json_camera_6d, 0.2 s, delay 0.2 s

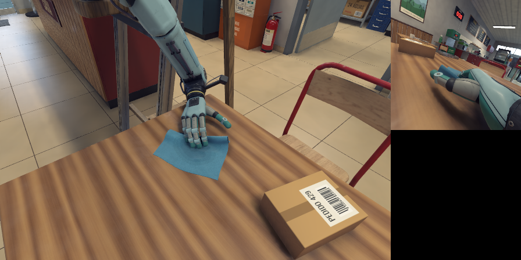R 34 28 695, 24 96 12, -24 18 -96, 40, tips 92 48 93, 21 98 125, 5 109 125, -12 113 119, -29 100 105. Camera 1213, 1 -74 -67
{"arm": {"position": [0.034, 0.028, 0.695], "rotation": [0.941, -0.203, -0.270, -0.236, 0.177, -0.956], "gripper": 0.040, "thumb": [0.092, 0.048, 0.093], "index": [0.021, 0.098, 0.125], "middle": [0.005, 0.109, 0.125], "ring": [-0.012, 0.113, 0.119], "little": [-0.029, 0.100, 0.105]}}

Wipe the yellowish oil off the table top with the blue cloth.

{"arm": {"position": [-0.016, 0.040, 0.683], "rotation": [0.940, -0.195, -0.281, -0.244, 0.193, -0.950], "gripper": 0.039, "thumb": [0.092, 0.047, 0.093], "index": [0.021, 0.096, 0.125], "middle": [0.004, 0.106, 0.125], "ring": [-0.013, 0.110, 0.121], "little": [-0.028, 0.099, 0.105]}}
